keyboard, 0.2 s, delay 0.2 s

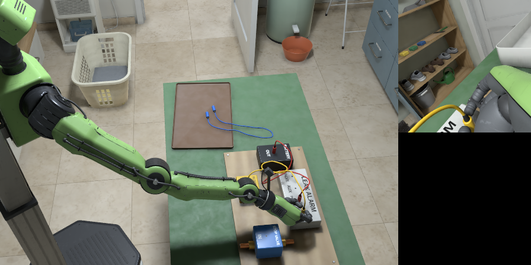R 301 1268 870, 68 59 43, 51 5 -86, 7, tips 16 31 106, 18 61 107, 6 45 63, -10 43 56. Base. Camera 1336, -2 72 70, 100 3 0

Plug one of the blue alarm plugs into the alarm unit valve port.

> a9 r9 s5 l1 z4 middle 0 0 2 ring 0 1 3
